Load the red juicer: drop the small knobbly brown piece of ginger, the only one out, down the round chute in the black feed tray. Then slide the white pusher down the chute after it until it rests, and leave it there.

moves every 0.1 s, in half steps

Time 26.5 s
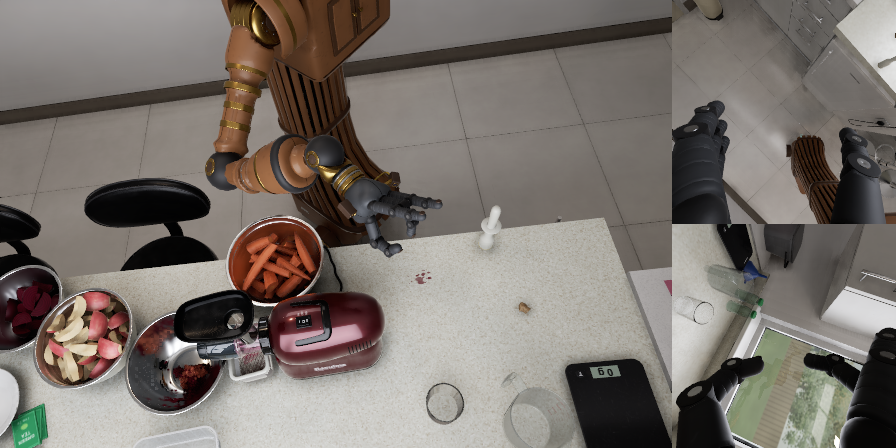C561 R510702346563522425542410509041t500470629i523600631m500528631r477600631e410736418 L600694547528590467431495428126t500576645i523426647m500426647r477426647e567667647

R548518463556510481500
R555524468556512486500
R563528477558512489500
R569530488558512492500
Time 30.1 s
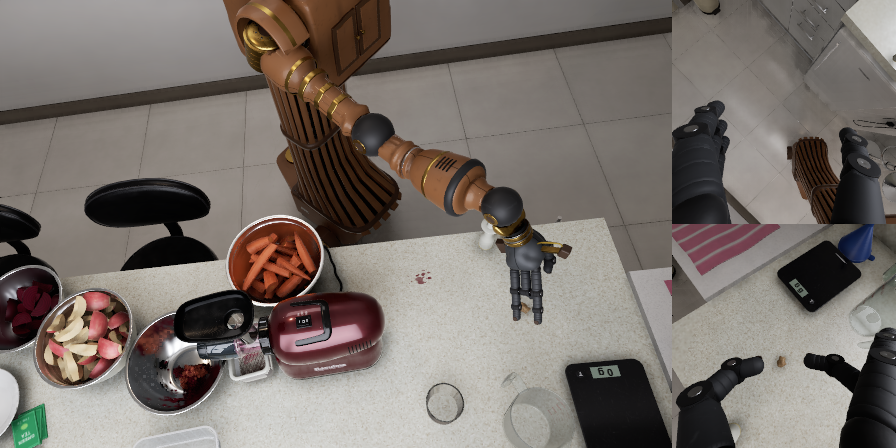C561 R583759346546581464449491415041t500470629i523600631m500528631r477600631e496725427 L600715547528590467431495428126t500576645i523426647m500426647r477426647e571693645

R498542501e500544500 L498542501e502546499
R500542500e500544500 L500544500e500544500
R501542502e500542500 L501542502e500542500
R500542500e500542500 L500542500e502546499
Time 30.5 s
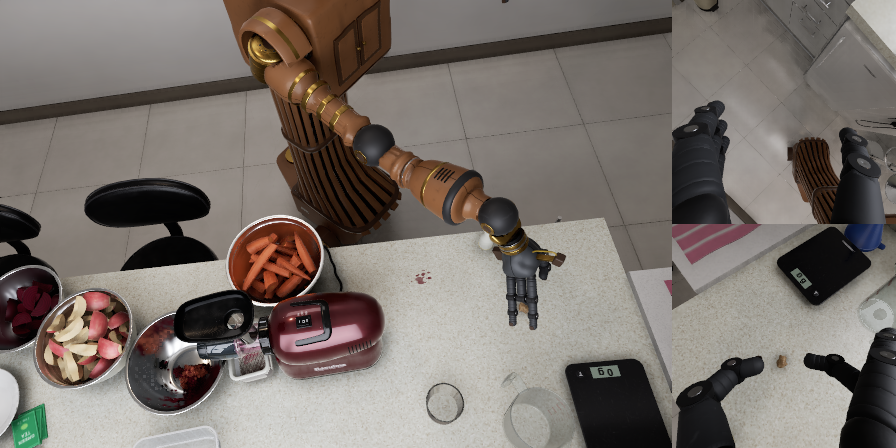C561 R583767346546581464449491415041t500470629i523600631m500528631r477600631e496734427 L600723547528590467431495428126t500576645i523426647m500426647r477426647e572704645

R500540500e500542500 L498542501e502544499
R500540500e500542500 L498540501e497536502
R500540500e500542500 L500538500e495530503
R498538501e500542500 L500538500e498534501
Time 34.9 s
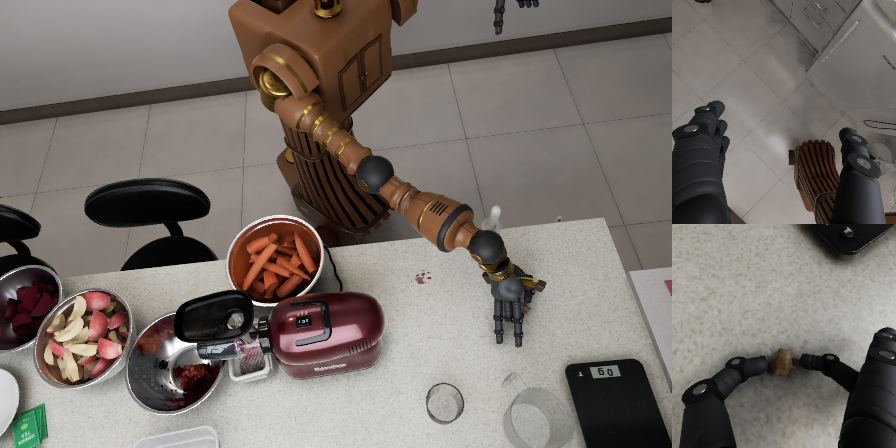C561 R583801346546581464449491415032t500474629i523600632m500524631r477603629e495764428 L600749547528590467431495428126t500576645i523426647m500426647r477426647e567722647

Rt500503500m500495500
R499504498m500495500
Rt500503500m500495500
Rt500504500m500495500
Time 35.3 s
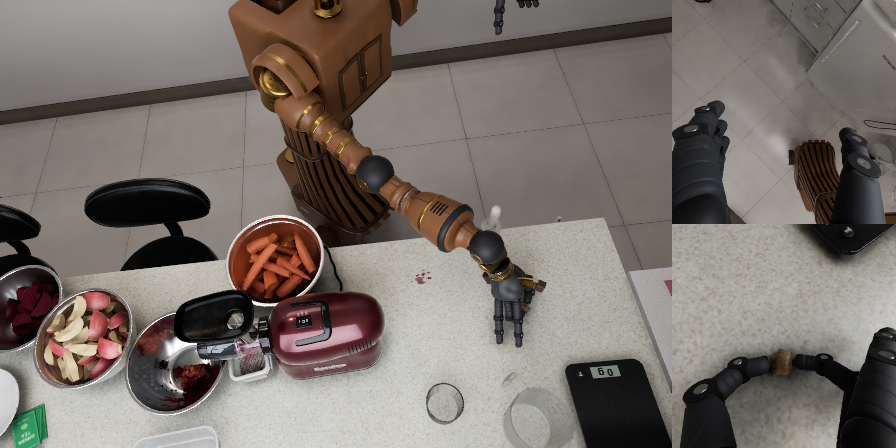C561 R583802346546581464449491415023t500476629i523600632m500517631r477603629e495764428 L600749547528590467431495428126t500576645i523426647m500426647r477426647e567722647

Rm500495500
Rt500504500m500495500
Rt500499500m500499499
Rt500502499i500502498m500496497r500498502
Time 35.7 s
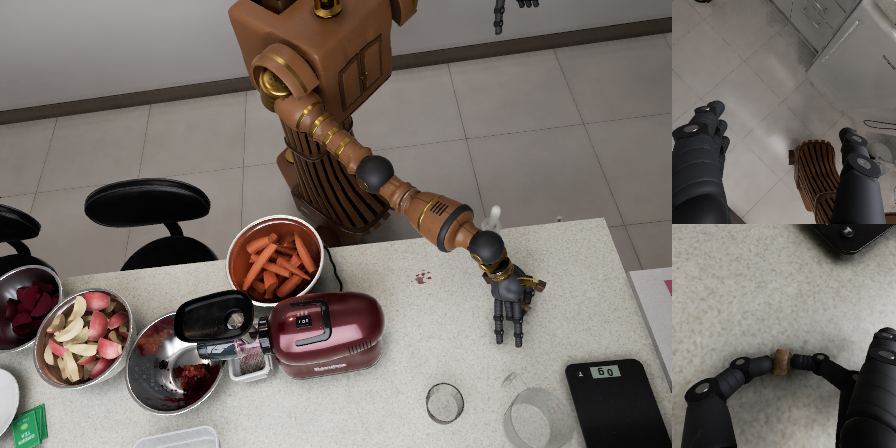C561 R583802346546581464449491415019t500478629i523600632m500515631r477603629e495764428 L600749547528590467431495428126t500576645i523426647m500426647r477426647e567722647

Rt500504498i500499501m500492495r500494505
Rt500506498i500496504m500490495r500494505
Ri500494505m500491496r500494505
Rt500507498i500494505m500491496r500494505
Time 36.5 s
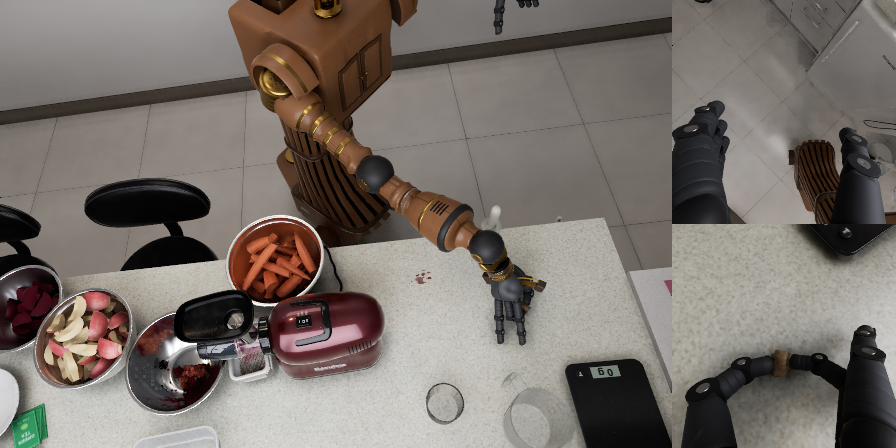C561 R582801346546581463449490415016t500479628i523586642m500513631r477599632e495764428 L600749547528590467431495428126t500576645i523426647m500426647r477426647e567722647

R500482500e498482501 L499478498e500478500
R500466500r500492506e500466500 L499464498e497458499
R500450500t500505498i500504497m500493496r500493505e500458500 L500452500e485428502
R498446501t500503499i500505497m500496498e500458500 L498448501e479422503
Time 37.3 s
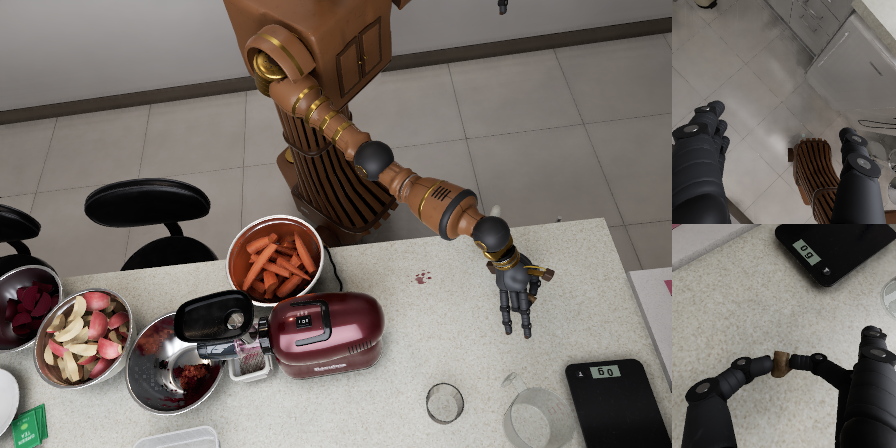C561 R583784346546581464449491415016t500479629i523590639m500513631r477589640e495748427 L600731547528590467431495428126t500576645i523426647m500426647r477426647e564701647

R498462501e500464500 L498460501e502464499
R498462501i500499500r500499500e500464500 L497462499e504466500
R500462500i500498501r500503498e500462500 L500462500e504468500
R500470500i500497502r500503498e500464500 L500470500e518492499
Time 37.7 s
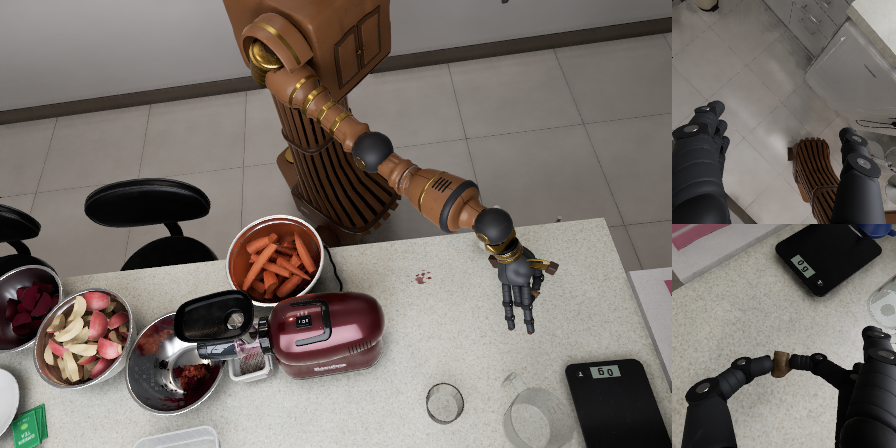C561 R582776346546581464449491415016t500479629i523589639m500513631r477590639e495740428 L600723547528590467431495428126t500576645i523426647m500426647r477426647e564693647

R500484500i500496502r500500499e498476501 L500484500e525514495
Rr500501499
Rr500499500
Ri500498501r500496502
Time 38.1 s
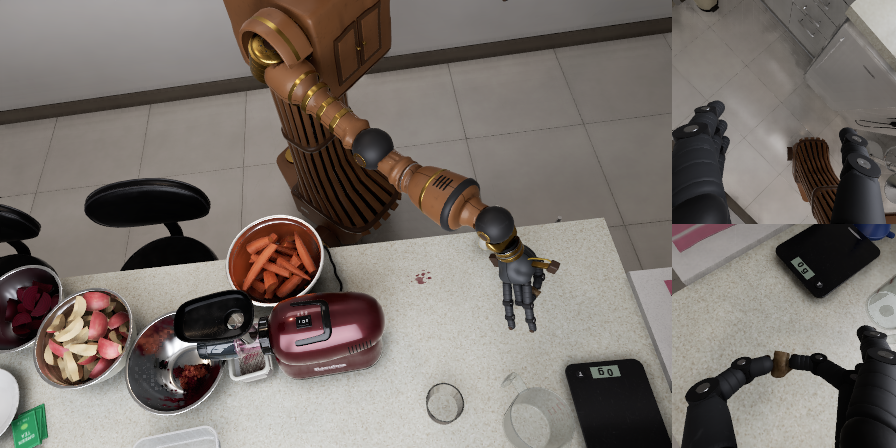C561 R583775346546581464449491415016t500479629i523585641m500513631r477590639e495737428 L600722547528590467431495428126t500576645i523426647m500426647r477426647e567695647

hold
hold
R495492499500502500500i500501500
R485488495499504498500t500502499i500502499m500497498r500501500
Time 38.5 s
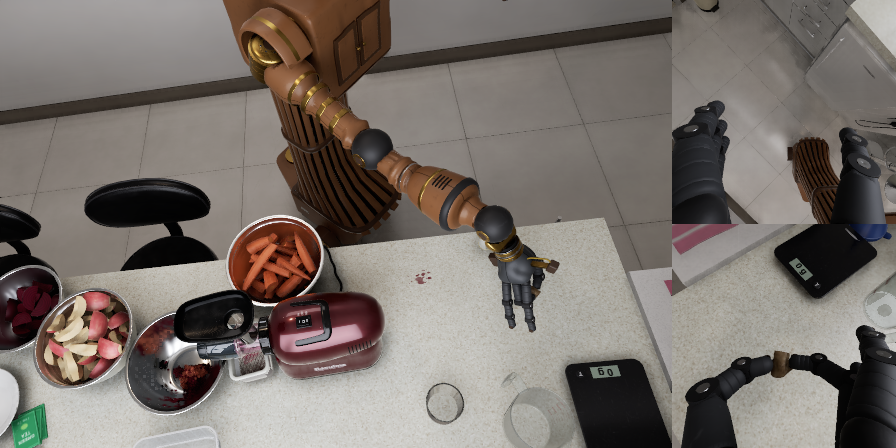C561 R582774346546581463448491415016t500479629i523585642m500513631r477586641e495737428 L600722547528590467431495428126t500576645i523426647m500426647r477426647e567695647

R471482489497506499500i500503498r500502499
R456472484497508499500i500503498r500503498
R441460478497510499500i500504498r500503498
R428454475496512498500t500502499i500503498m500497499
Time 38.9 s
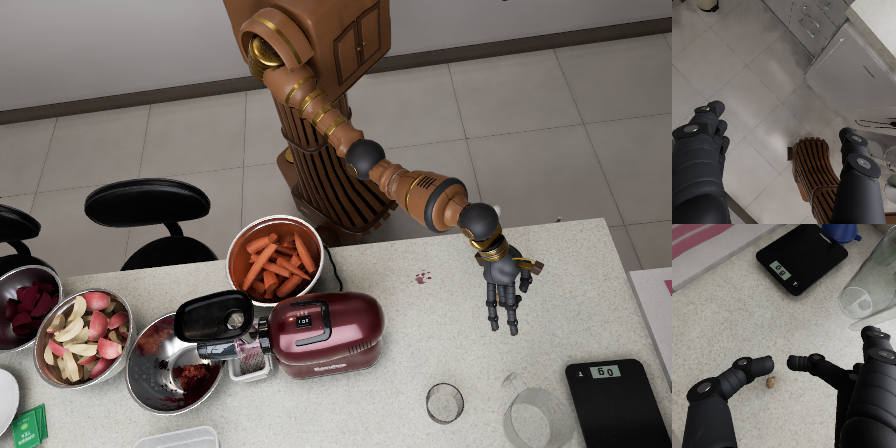C561 R571767341544579458442489419012t500481628i523590639m500510629r477589639e490745426 L600722547528590467431495428126t500576645i523426647m500426647r477426647e567695647

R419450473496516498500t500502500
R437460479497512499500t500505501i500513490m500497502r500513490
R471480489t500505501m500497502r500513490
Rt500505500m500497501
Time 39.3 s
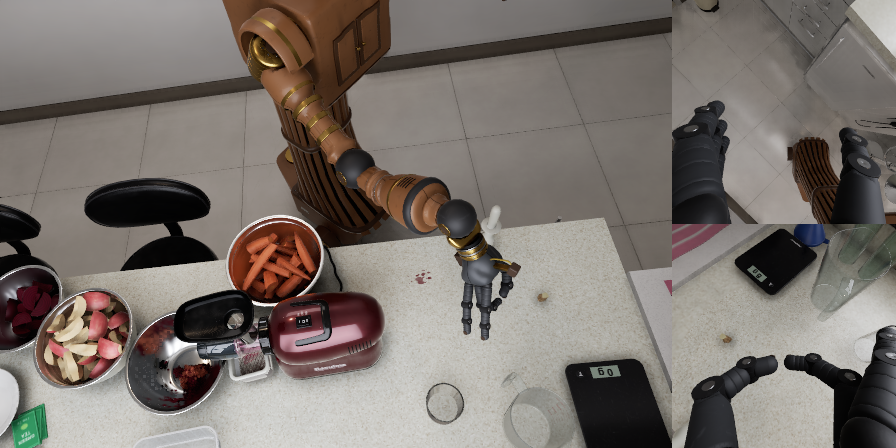C561 R560760338542578454437489423006t500484629i523599632m500508631r477598633e484750424 L600722547528590467431495428126t500576645i523426647m500426647r477426647e567695647

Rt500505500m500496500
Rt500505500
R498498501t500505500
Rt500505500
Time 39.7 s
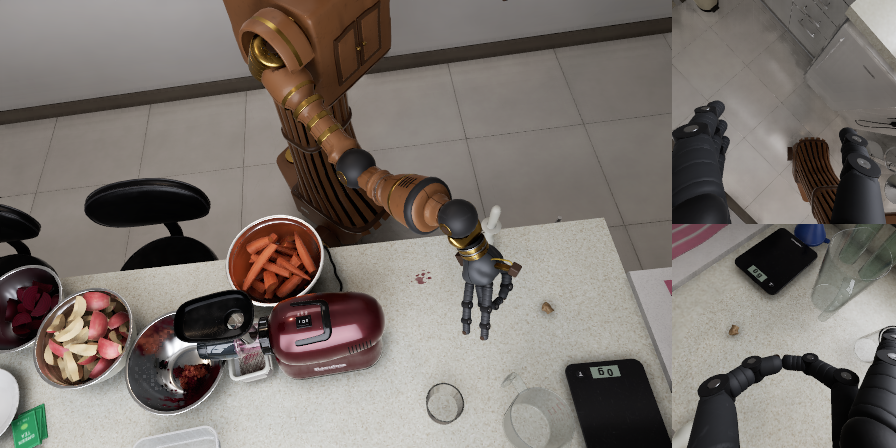C561 R560760338542578454437489423000t500489629i523603629m500505631r477602629e484750424 L600722547528590467431495428126t500576645i523426647m500426647r477426647e567695647

Rt500505500
R500504500t500501499i500499501m500497498r500499501 L500506500e500506500
R500518500t500501498i500497503m500495497r500496504e500520500 L500518500e500520500
R500534500t500501498i500496504r500495505e500536500 L500534500e504542500
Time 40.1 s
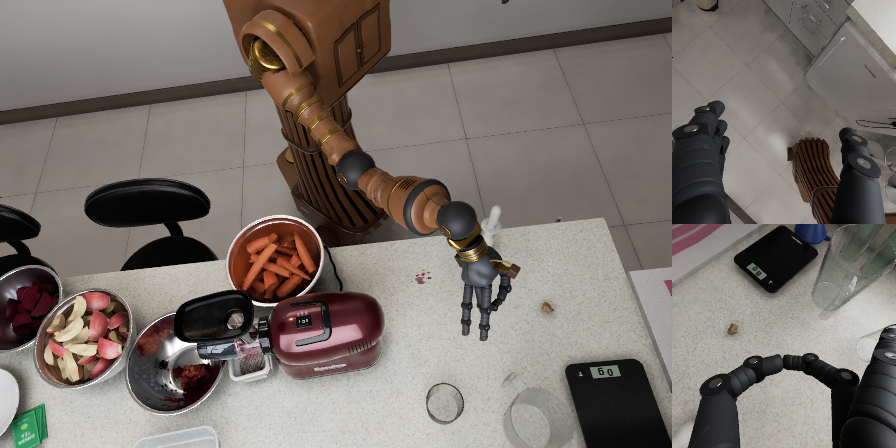C561 R560762338542578454437489423000t500491629i523602630m500505631r477601630e484752424 L600724547528590467431495428126t500576645i523426647m500426647r477426647e568697647

R500546500i500495504m500496498r500494505e498544501 L500546500e518574494
R500550500r500497502e498546501 L501550502e530598487
R500546500r500498501e498544501 L501546502e517574493
R500542500i500501499m500497498r500497502e500544500 L499542503e505550497
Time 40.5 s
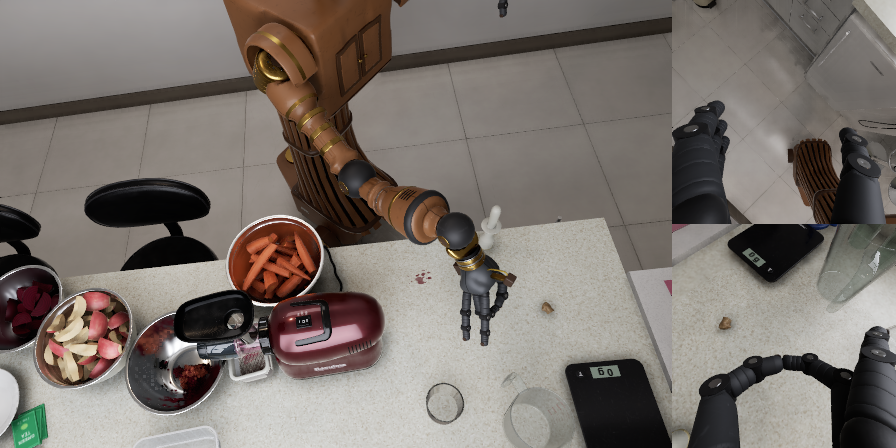C561 R560773338542578454437489423000t500490629i523594637m500504631r477596635e484762424 L600734547528590467431495428126t500576645i523426647m500426647r477426647e572714645

R498534501r500495503e502540499 L497534502e480502509
R498520501t500501499e502528499 L496520500e464464514
Rr500497502 L498504501
hold
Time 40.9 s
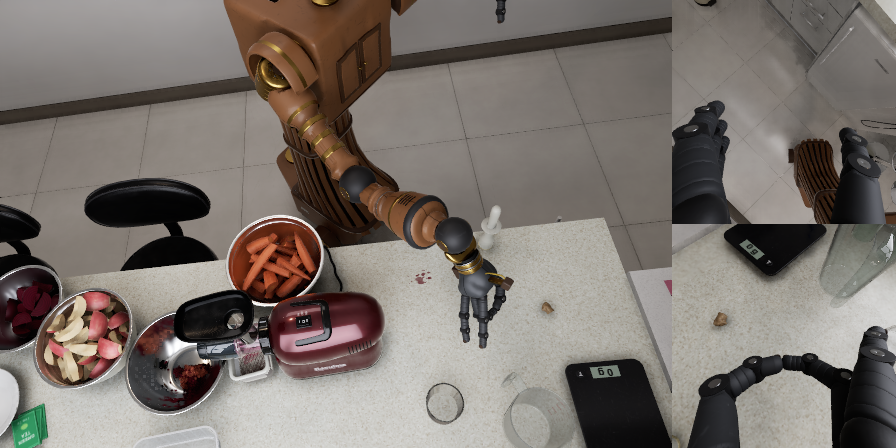C561 R560778338542578454437489423000t500490629i523593637m500504631r477591638e484767424 L600739547528590467431495428126t500576645i523426647m500426647r477426647e567712647

hold
hold
Rm500498498
R505502501498498497500t500499499i500503498m500500499r500501499
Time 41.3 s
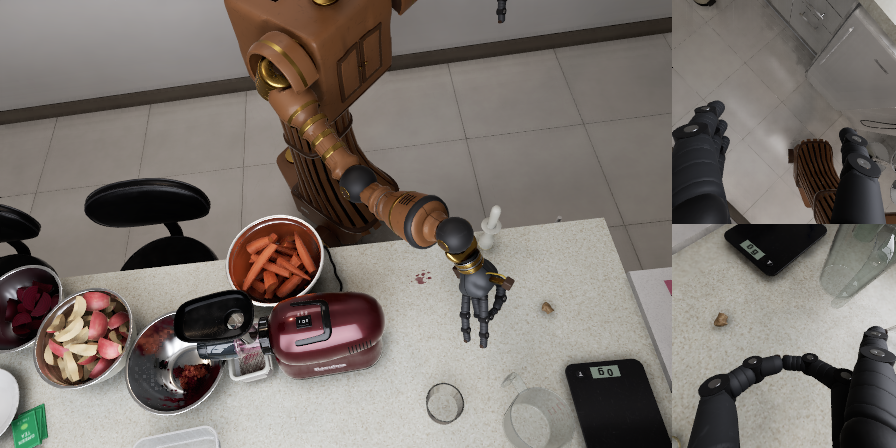C561 R560778338542578454437489423000t500490629i523593637m500505630r477591638e484767424 L600739547528590467431495428126t500576645i523426647m500426647r477426647e567712647

R517508506496496493500t500491500m500510500r500506496
R537518511492492491500t500482502i500504497m500521501r500509493
R556526516488488486500t500480501i500508493m500523500r500509493
R567532519486484483500m500516500r500507494 L500500500
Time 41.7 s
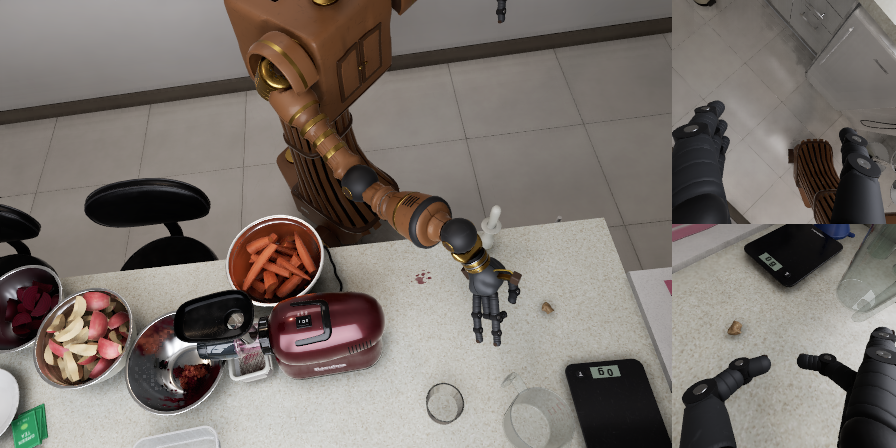C561 R570782340552571452442488420032t500474630i523598634m500524631r477600631e485771426 L600739547528590467431495428126t500576645i523426647m500426647r477426647e567712647

R572536521485482481500t500492500i500504497r500504497
R571536519485482481500i500504496
R568532518485484481500t500499501
R560528516486486483500t500501500i500503497
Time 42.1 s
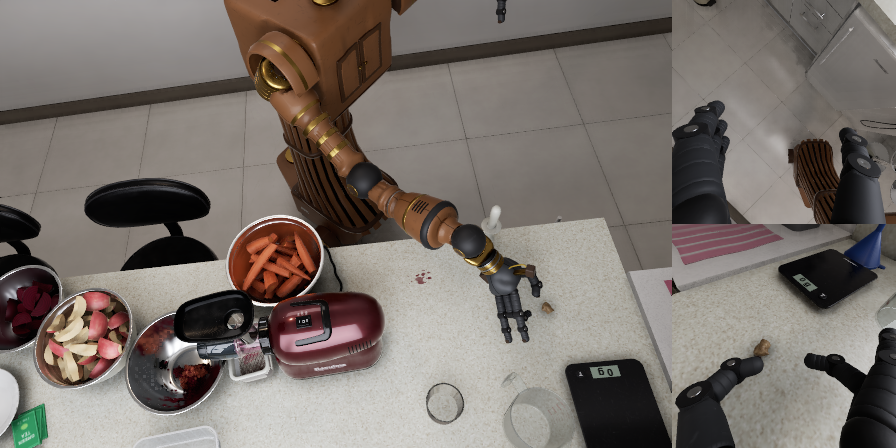C561 R586790345567557452451486414042t500469630i523601630m500529631r477603629e488775431 L600739547528590467431495428126t500576645i523426647m500426647r477426647e567712647

R549524513489488485500t500501500
R536518509491492489500
R522512506494496494500
R512508505498496497500
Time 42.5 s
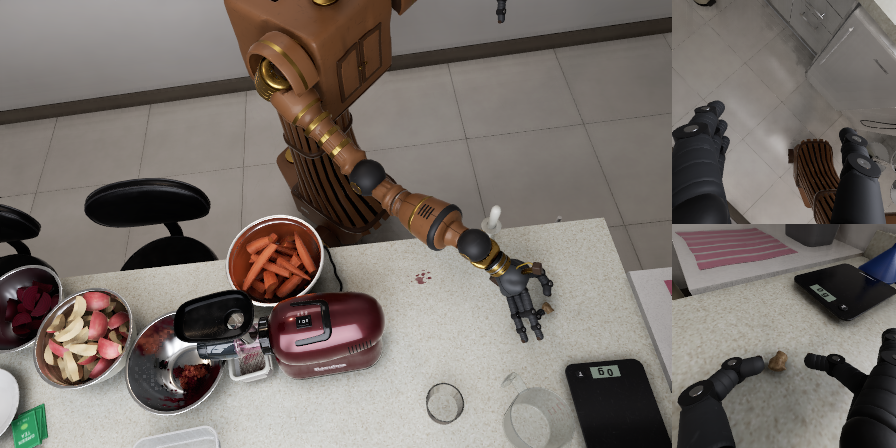C561 R593793346573550453455484412041t500470629i523602629m500529631r477602629e490775433 L600739547528590467431495428126t500576645i523426647m500426647r477426647e567712647

R505500501
hold
hold
hold
R503506498499502498500
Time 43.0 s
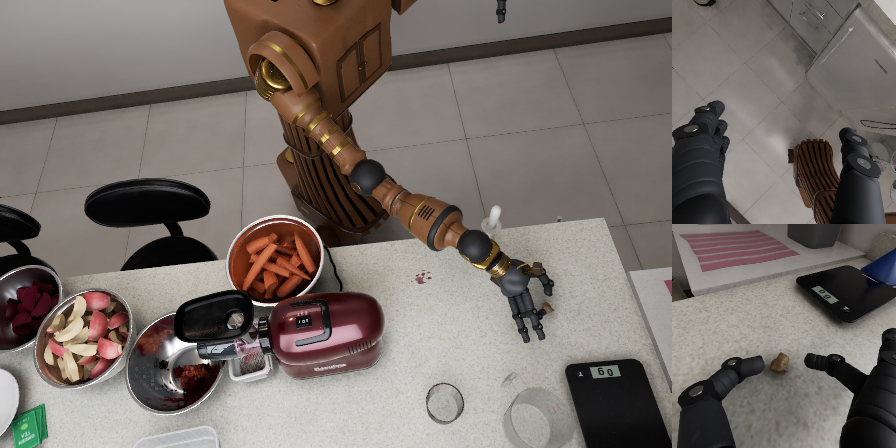C561 R594794346573550454455484412041t500470629i523602629m500529631r477602629e490774433 L600739547528590467431495428126t500576645i523426647m500426647r477426647e567712647

R507512496
R511518496498500497500
R511520496497500495500
R510518494498502497500
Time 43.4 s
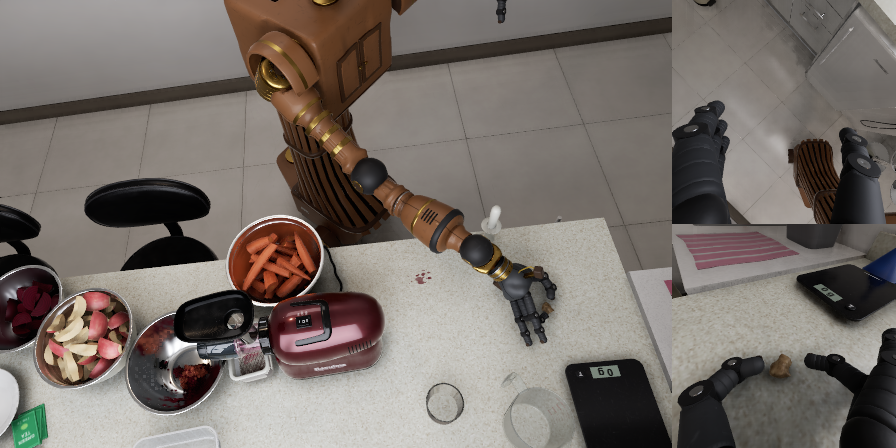C561 R596797345574547453454484412041t500470629i523602629m500529631r477602629e491772433 L600739547528590467431495428126t500576645i523426647m500426647r477426647e567712647

R509514495496502498500
R507512496
R503508498
R502502499
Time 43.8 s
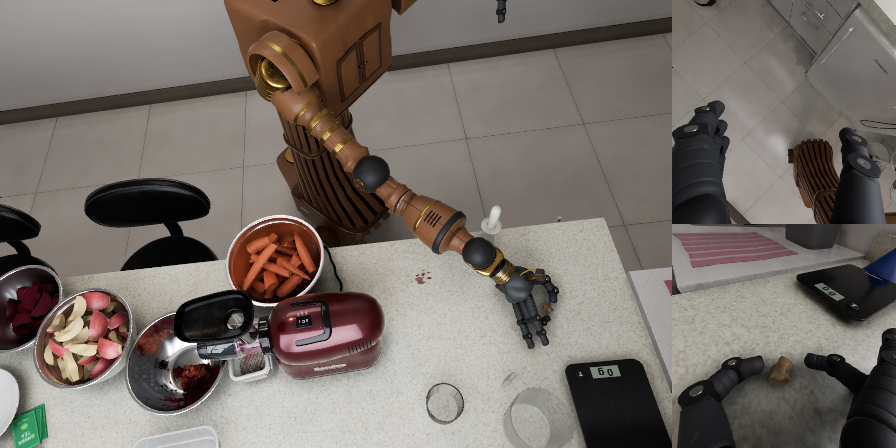C561 R598800344574546451453483413041t500470629i523602629m500529631r477602629e493769432 L600739547528590467431495428126t500576645i523426647m500426647r477426647e567712647

hold
hold
Rt500504500m500496500
Rt500512500m500488500
Rm500488500
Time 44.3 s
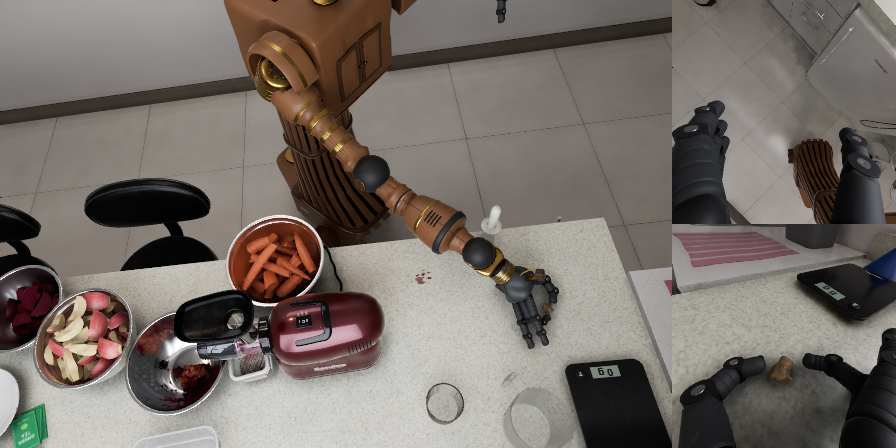C561 R598800344574546451453484413038t500472629i523602629m500527631r477602629e493769432 L600739547528590467431495428126t500576645i523426647m500426647r477426647e567712647

Rt500510499m500488500
R499500498t500507499m500495500
Rt500506500m500495500
Rt500495499m500498499
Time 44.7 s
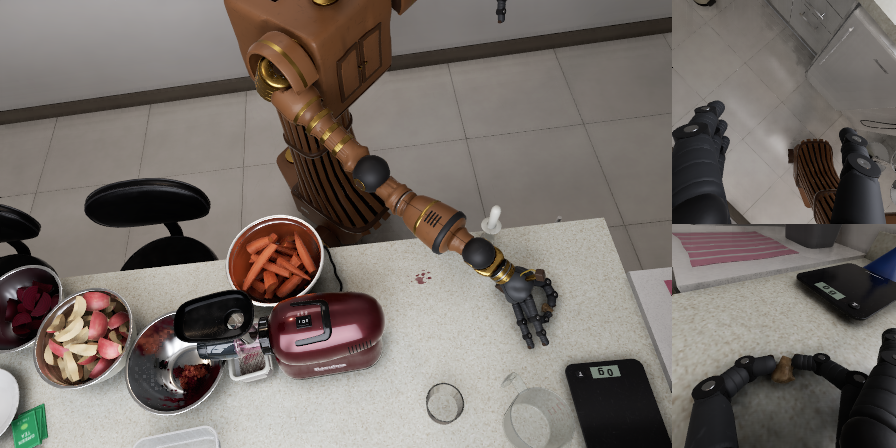C561 R598800344574546451453484413015t500483630i523602629m500516631r477602629e493769432 L600739547528590467431495428126t500576645i523426647m500426647r477426647e567712647

Ri500496504m500496498r500496503
Rt500497498i500495504m500494497r500494505
Rt500501499i500494505m500494499r500494505
Ri500495504r500494505
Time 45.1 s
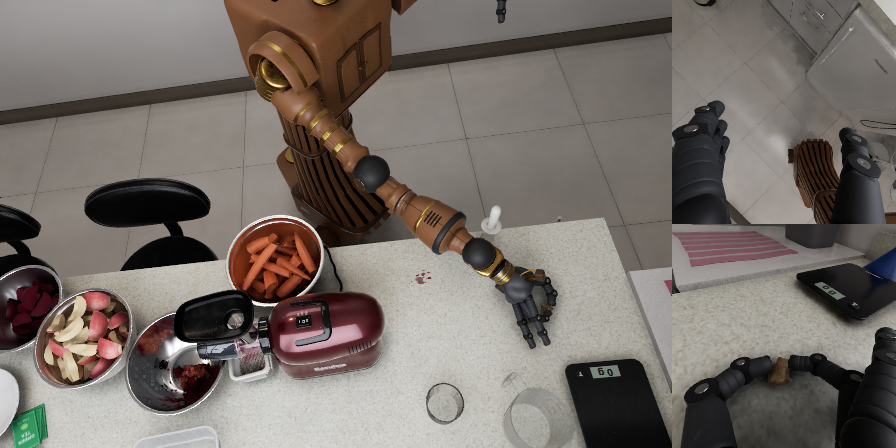C561 R598800344574546451453483413015t500479628i523598633m500511630r477598633e493769432 L600739547528590467431495428126t500576645i523426647m500426647r477426647e567712647

Rt500503500i500494504r500494504
Rm500497499r500496503
R498500501t500503500i500496503r500497502
R492500502503502501500m500496498
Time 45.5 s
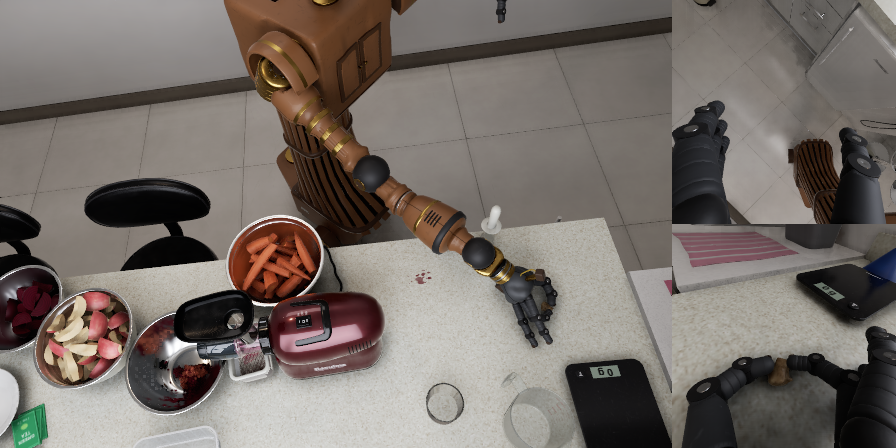C561 R598800344574546451453483413012t500481629i523592637m500510630r477593637e493770432 L600739547528590467431495428126t500576645i523426647m500426647r477426647e567712647

R482500506506502506500
R470500508507502512500t500502499
R459500510510502517500
R455500510513502518500
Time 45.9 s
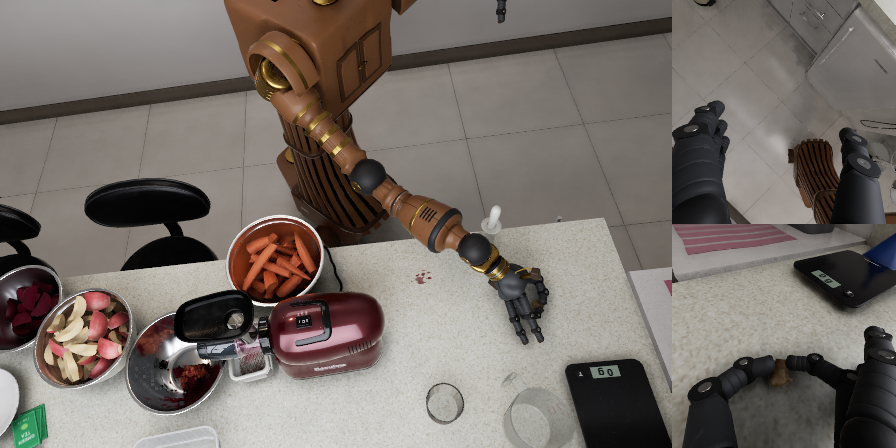C561 R591800346569554453453484413010t500482628i523591638m500509630r477592638e490775433 L600739547528590467431495428126t500576645i523426647m500426647r477426647e567712647

R453500511513502518500
R450502510514504520500
R450502510514504520500
R451502512514502520500
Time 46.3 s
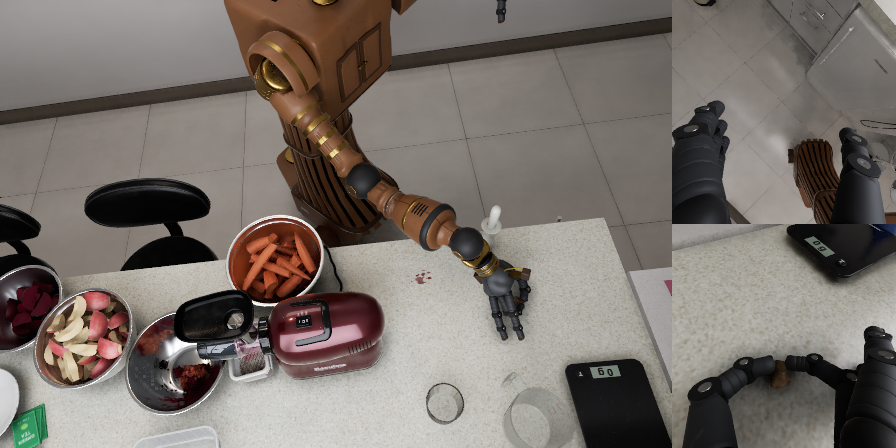C561 R582800348561566456453486413009t500482628i523591638m500509629r477592638e487779433 L600739547528590467431495428126t500576645i523426647m500426647r477426647e567712647

R451502512514502520500
R451502512514504520500
R453502511514502520500
R457502509513502518500
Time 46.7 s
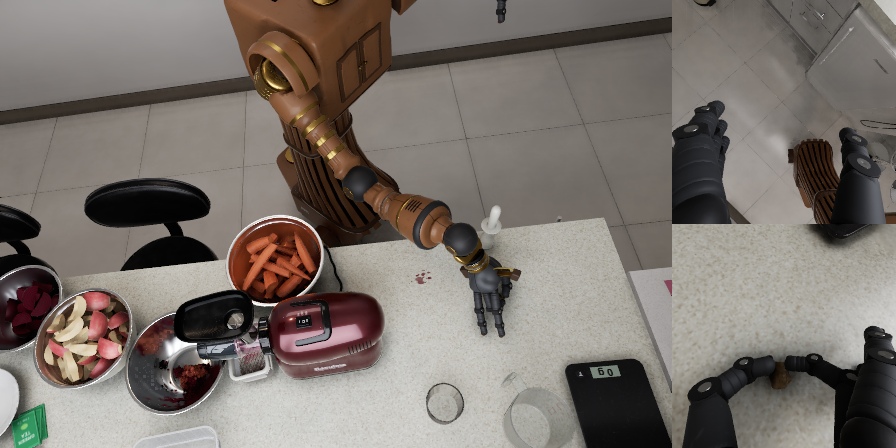C561 R571801351549579462453487412009t500482628i523591638m500508629r477592638e484779431 L600739547528590467431495428126t500576645i523426647m500426647r477426647e567712647

R463502508510502517500
R472502504507502512500
R481502504507502508500
hold
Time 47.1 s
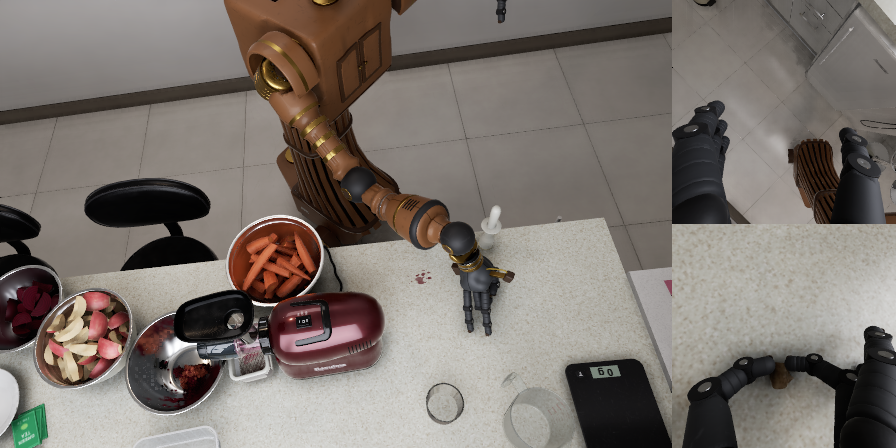C561 R563801353540586467453488412009t500482628i523591638m500508629r477592638e484778430 L600739547528590467431495428126t500576645i523426647m500426647r477426647e567712647

R497502499
hold
hold
Rm500499501
Rt500501500m500499500
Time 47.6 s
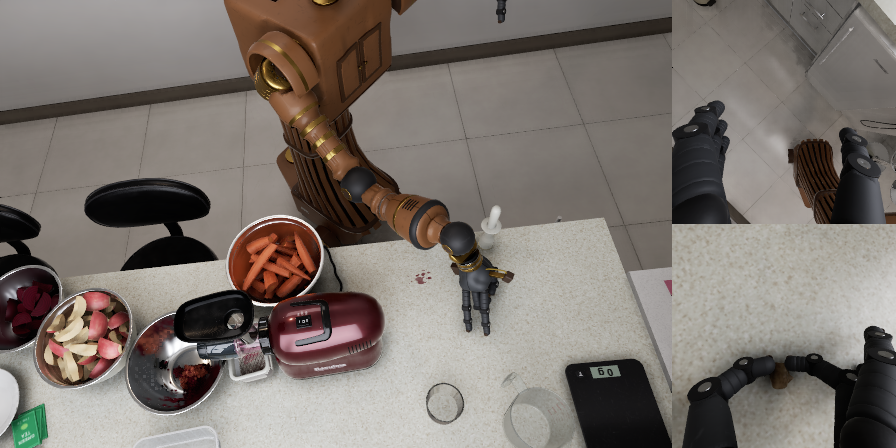C561 R563801353539587468453489412009t500481628i523591638m500508629r477592638e484778430 L600739547528590467431495428126t500576645i523426647m500426647r477426647e567712647

Rt500499500m500501500
Rt500497500m500502500
Rt500496500m500504500
Rt500495500m500505500
